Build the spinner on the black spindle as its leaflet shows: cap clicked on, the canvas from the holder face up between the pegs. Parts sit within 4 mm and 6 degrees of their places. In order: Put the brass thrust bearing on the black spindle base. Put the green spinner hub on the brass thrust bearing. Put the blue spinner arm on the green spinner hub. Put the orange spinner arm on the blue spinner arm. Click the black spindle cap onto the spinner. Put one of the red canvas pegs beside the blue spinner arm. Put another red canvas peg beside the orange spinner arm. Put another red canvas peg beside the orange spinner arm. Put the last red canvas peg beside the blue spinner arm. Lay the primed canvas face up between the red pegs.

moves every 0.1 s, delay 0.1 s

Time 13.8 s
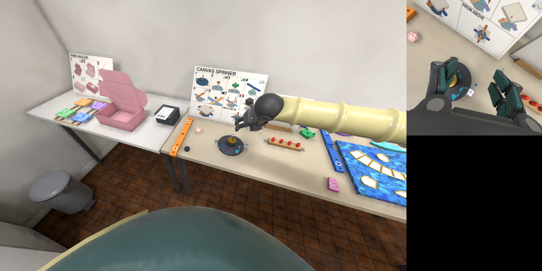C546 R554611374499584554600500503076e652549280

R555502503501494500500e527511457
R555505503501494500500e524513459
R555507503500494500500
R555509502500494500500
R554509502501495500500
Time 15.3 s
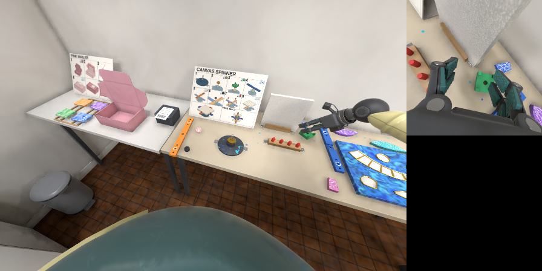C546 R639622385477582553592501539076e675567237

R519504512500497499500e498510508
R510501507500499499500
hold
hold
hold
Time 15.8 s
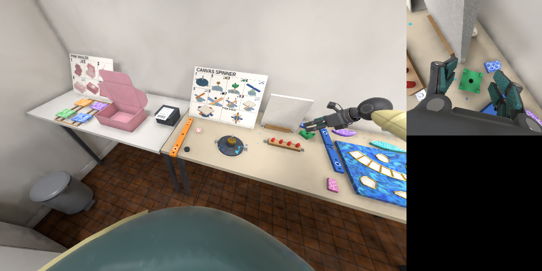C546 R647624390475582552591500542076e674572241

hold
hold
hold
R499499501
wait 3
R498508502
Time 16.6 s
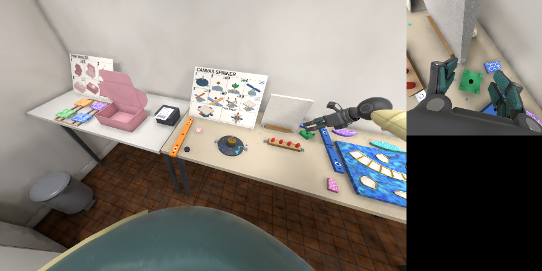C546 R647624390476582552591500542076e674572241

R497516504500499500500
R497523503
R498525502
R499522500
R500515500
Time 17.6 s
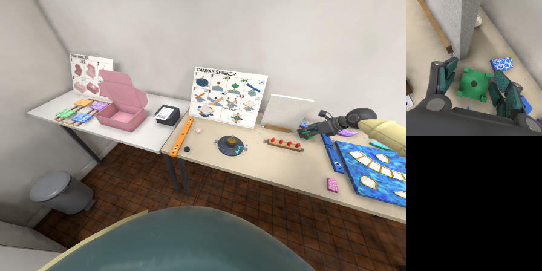C546 R646637391475582552590500543076e673577243

R500500500500500500460
R499500500500500500460
R499500500500500500490
R500500500500500500490
R500500500500500500490
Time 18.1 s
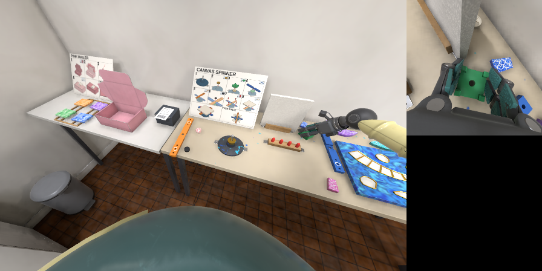C546 R646637391475582552590500543056e674578243

hold
R499500500
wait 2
R499491499
R496482498500501500500
R484477491500504500500
R470478484500506500500
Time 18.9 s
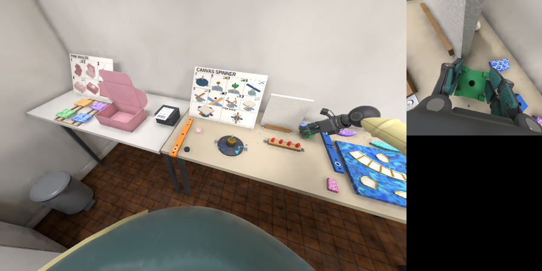C546 R644632390476581553591500542056e674576242

R461480480500508500500
R456483479499509500500
R452486482499510500500e500485497
R450487486500510500500
R449488490500510500500
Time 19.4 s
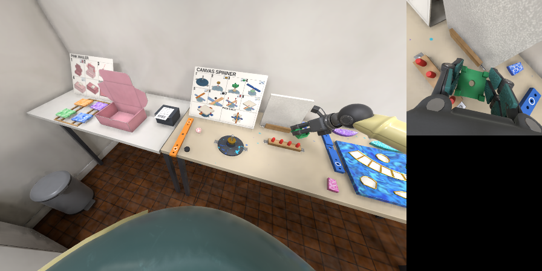C546 R622622380486581556597500526056e675566237

R448488493500510501500
R447490495499510501500e491490526
R447491497499510500500e489491531
R447492497500510500500e487492534
R447492497500510500500
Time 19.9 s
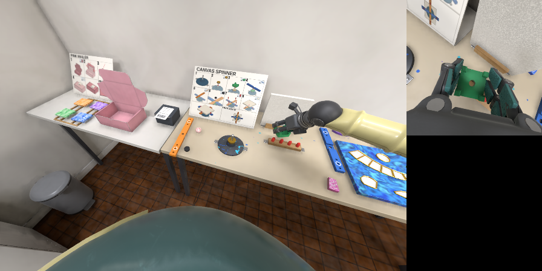C546 R595617377496582558600500507056e671559248

R447493496500510500500
R447494496500510500500
R447494495500510500500
R447494496500510500500e472491545
R447495496500510500500e469493546
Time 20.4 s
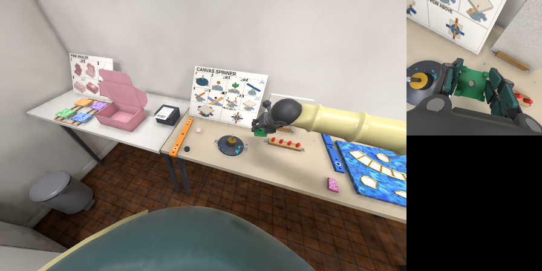C546 R567613374507581558599500488056e660553269

R447496497500510500500
R451497497500509500500
R457499497500508500500
R468500497500506500500
R478501498500504500500
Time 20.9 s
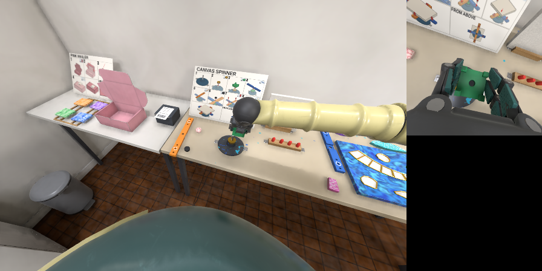C546 R542612372517581556596500471056e643549292

R489500499
R496500500
R500500500500500501500
R500500500
R500500500
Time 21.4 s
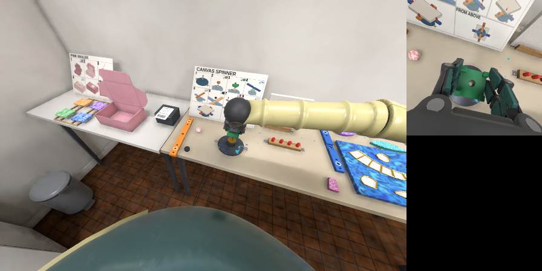C546 R537612372518581555595500469056e637548297

R499503500
R499506500500501500500
R500508500
R500509500
R499510499
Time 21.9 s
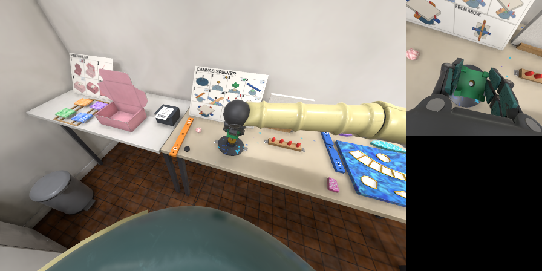C546 R537615372518581555595500468056e637549297

R499511499
R500513501e499512503
R500512500
R500512500
R500512500
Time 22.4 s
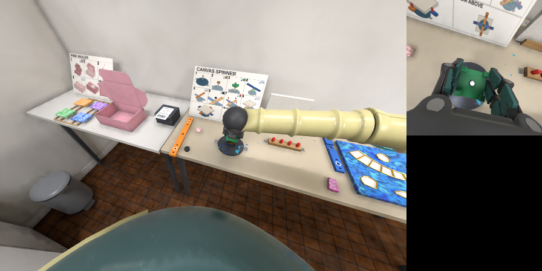C546 R537621372518581555595500468056e637554298

R500509500
R500506500
hold
hold
hold
hold
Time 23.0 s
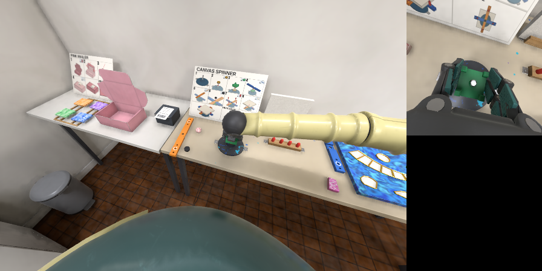C546 R537625372518581555595500468056e637556299

R500501500
hold
R501501500
hold
hold
R500501500
R500501500500500500512
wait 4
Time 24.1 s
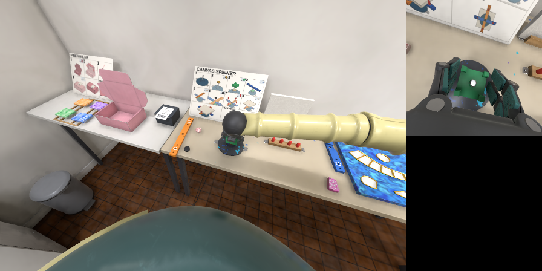C546 R537625372518581555595500468068e637556299

hold
R500490500
R501480500
R505474499
R513473498
R531478497
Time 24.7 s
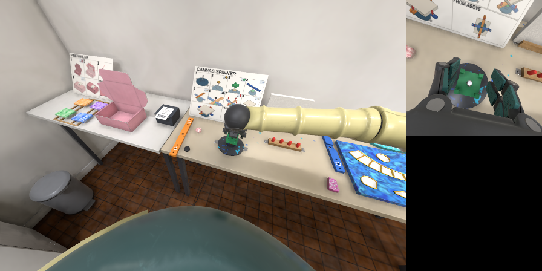C546 R539617372518581555595500468068e638552297

R546484496
R555492494e537501456
R557497493e536506454
R557502493e532507454
R556504493e529507454
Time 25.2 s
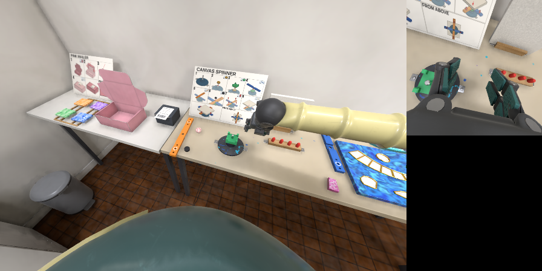C546 R565611369518581555595501468068e654550277

R556507491e527509453
R556508491e525511453
R556509491e522510453
R555508491499500499500e519509455
R555508491e518510454
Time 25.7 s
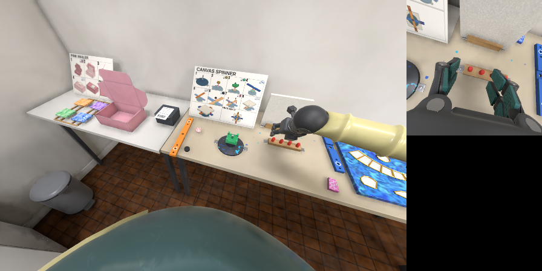C546 R595615365518581555595501468068e669555252

R556508492
R556508492500500500500
R556507492
R556507492e508510462
R555507491e506510465
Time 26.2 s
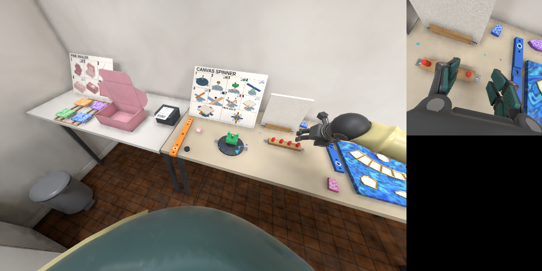C546 R625619360518582555595500469068e676559229

R556508491e505509466
R555507492500500500500
R551507492
R546506493
R536505494
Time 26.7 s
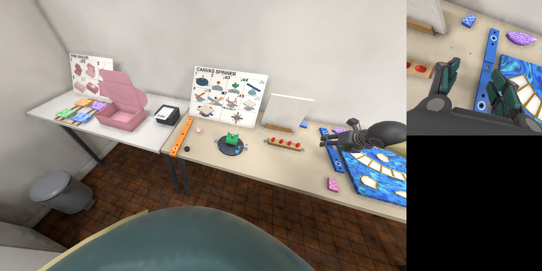C546 R654624356517582554595501469068e679563212

R525503496
R511501498
R503500500
R499500500499500499500
hold
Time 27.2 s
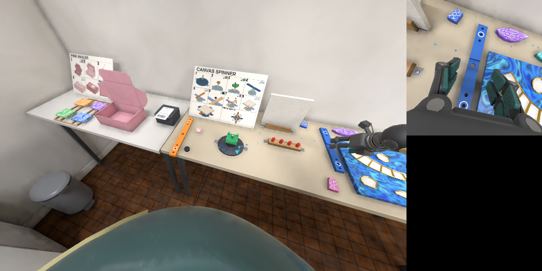C546 R663625355517582555595500469068e679564207

R499499501500500500500
R499500501500500500476
R500506503500499500500
R500513505
R500519505e501511504
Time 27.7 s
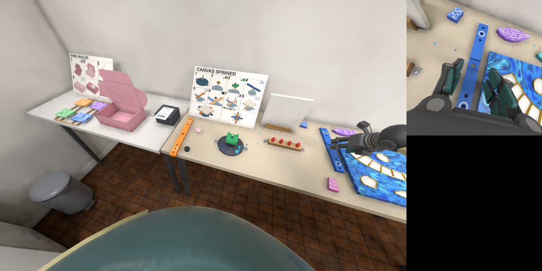C546 R663627355517582554595500470046e679564208

R500520503
R500518501
R499513500
hold
hold
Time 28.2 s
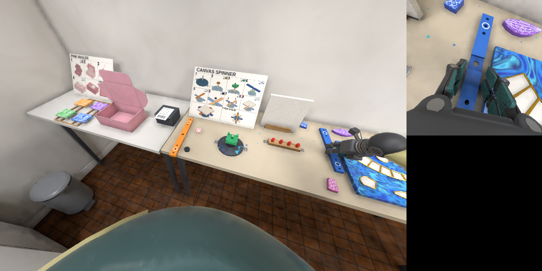C546 R663637356517582554595500470044e679569210

R500499500
R500500500
R500500500500500500460
R500500500500500500460
R499499500500500500462
hold
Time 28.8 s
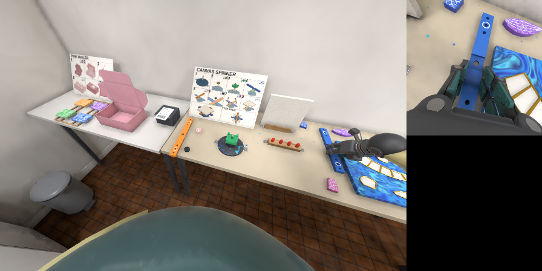C546 R663637356517582554595500470033e679569210

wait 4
R499499501
hold
hold
hold
R499489499
R496480497500498500500
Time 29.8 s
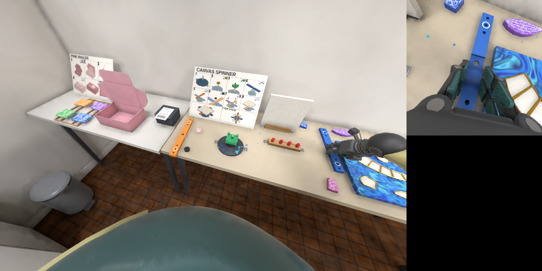C546 R663637357517582554595500470033e679569210

R484478489500493500500
R471481481500489499500
R460484476500485500500
R454485476500482500500e499498478
R451487480500481500500e499500485
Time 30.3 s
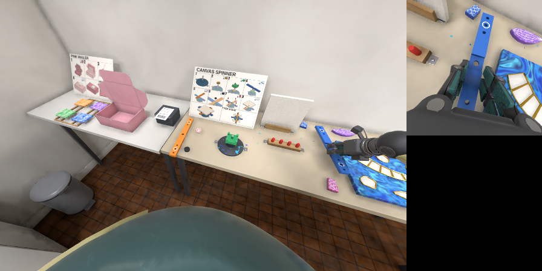C546 R652627349509582556599500484033e679565203

R450489486500480500500e499499495
R450489496500480501500e500496505
R449489503500480501500e500494515
R449489510500481500500e500494525
R448490514500481500500e500495531
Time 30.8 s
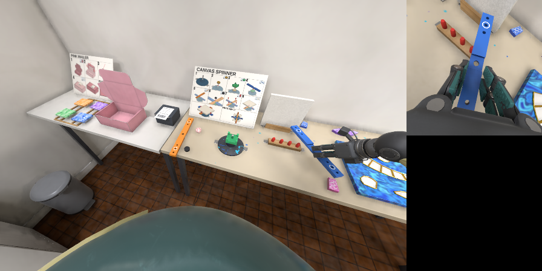C546 R627620344489582556598500520033e679563201

R448491517500480500500e499495536
R449491518500480501500e497496540
R449491519500481501500
R449492518500481500500
R449492518501481500500
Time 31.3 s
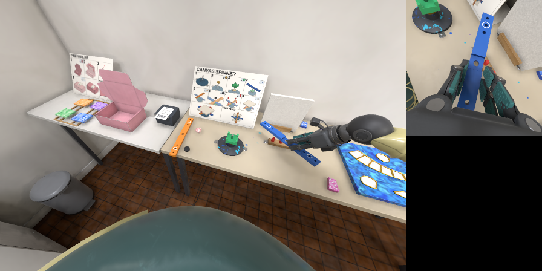C546 R600616352470582548585500553033e677560222

R449492518501481500500e490501546
R450493518500481500500
R450494517500481501500
R450495517500481501500
R451496516500482500500
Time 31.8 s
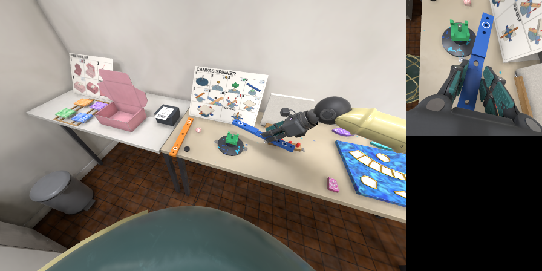C546 R573612362455583534561500579033e671559247

R455497515501483500500
R461499512501485501500
R470501508500488501500e486511529
R480501505500492501500
R490501503501496500500
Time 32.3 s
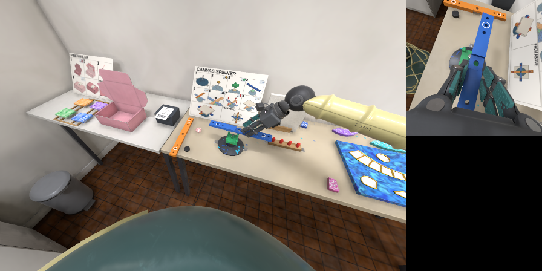C546 R551611369447582519535500594033e662562269

R496500501
hold
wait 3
R500500499
hold
hold
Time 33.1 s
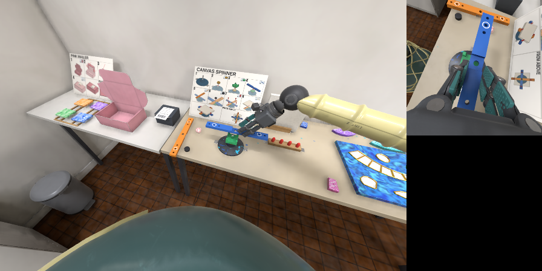C546 R548612369446582518531500595033e660563271

hold
R495503495499500501500
R490507491
R492509493
R497509498
R500509500
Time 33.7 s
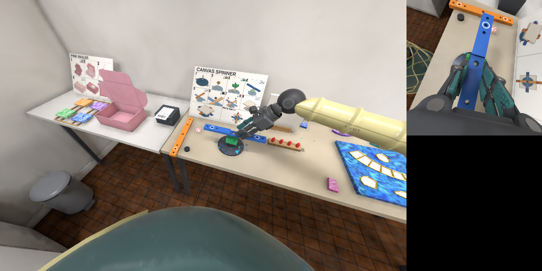C546 R545614367446582518531500595033e661564271

R500508500
R500508500
R500508500
R500507500
R500505499
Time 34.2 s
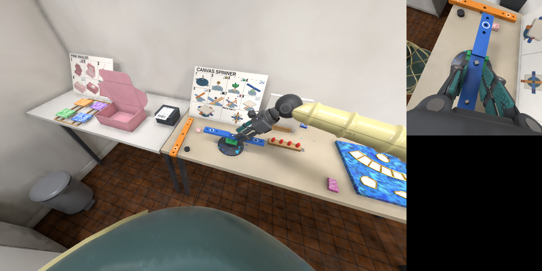C546 R545619367446582517531501595033e661566271

hold
R500501500
R500500500
hold
R500500500500500500518
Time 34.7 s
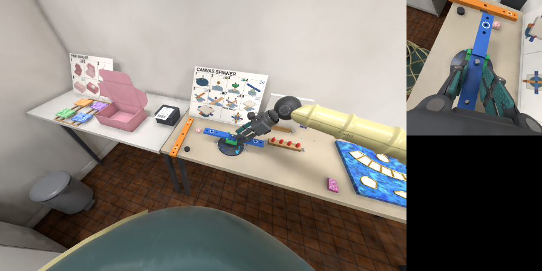C546 R545621367446582517531501595033e661567271

hold
hold
hold
hold
hold
R499491500
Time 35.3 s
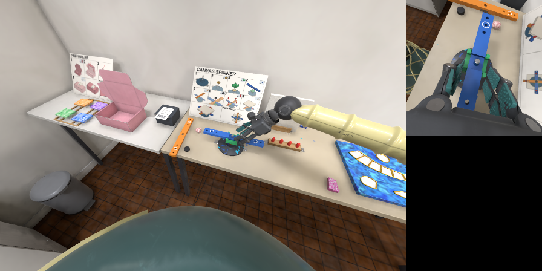C546 R545621367446582517531501595052e661567271

R497482500500502500500
R488481502500507500500
R478485504500512500500
R470490506500515500500
R467493505500517500500
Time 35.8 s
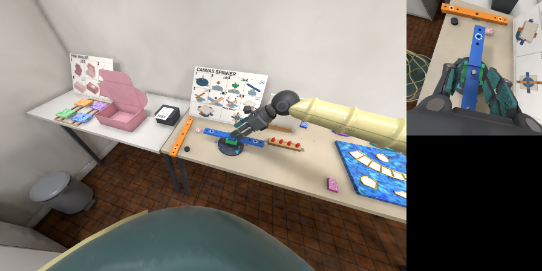C546 R539614368448582524543501590052e659560273

R466495504500518500500e480474521
R465496503500519500500e479476522
R465498503501519500500e475475524
R465499502501518500500e472476526
R465500501500518500500e469481528
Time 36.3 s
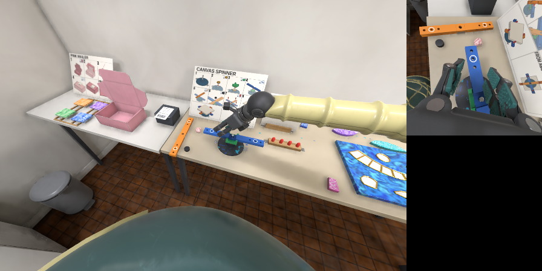C546 R521611370459582540571500571052e647546285

R466501501500519500500e467485529
R466503502500519500500
R466503502500519500500
R466504503500518500500
R466505503500518500500
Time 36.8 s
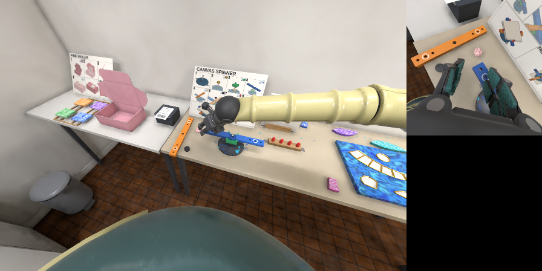C546 R503612371475582551590501543052e629538301

R466507504501519500500
R467508505501519500500
R467509506500518500500
R467511506500518500500e449507527
R467513507500518500500
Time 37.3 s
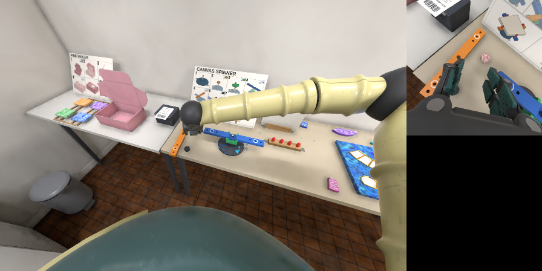C546 R485617374494582556600500510052e604537316

R468514508500518500500
R471513507500517500500
R474512505501515499500
R481509504501511499500
R486506503500508500500
